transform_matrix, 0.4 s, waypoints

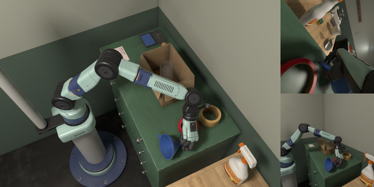R 456 -464 925, -44 2 -90, -5 -100 0, 28, tips 15 26 124, 24 68 125, 6 69 125, -10 40 66, -22 39 59. Camera 151 -807 2014, 18 52 -83, 91 -40 -6
matrix: 0.896 -0.052 -0.441 0.456 -0.047 -0.999 0.024 -0.464 -0.442 -0.001 -0.897 0.925; gripper: 0.028; thumb: 0.015 0.026 0.124; index: 0.024 0.068 0.125; middle: 0.006 0.069 0.125; ring: -0.010 0.040 0.066; little: -0.022 0.039 0.059

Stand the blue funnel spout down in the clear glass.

matrix: 0.961 -0.253 -0.110 0.446 -0.261 -0.963 -0.069 -0.446 -0.088 0.095 -0.992 1.024; gripper: 0.032; thumb: 0.015 0.024 0.124; index: 0.024 0.070 0.125; middle: 0.006 0.071 0.125
